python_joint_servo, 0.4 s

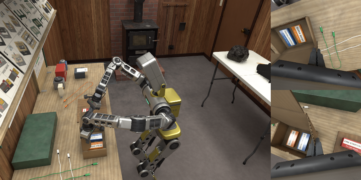R joints 126 29 -126 102 -86 46 46, 535 -88 174, 48 21 -85, 42 -91 1, 2. L joints 121 26 -124 69 -58 77 0, 565 188 194, 10 -5 -99, 54 84 1, 2. Torso joints 360. Base. Camera 541 1101 1214, -24 -78 -57, -96 27 3
right.servo_j([2.194, 0.511, -2.190, 1.778, -1.497, 0.801, 0.808])
right.gripper.move(0.002)
left.servo_j([2.107, 0.456, -2.169, 1.203, -1.017, 1.344, 0.003])
left.gripper.move(0.002)
torso.move(0.360)
base.move(0.000, 0.000, 0.000)

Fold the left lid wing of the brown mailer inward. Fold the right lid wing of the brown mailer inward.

right.servo_j([2.238, 0.381, -2.234, 1.912, -1.829, 0.879, 1.476])
right.gripper.move(0.000)
left.servo_j([2.173, 0.536, -2.178, 1.466, -1.153, 1.197, 0.462])
left.gripper.move(0.000)
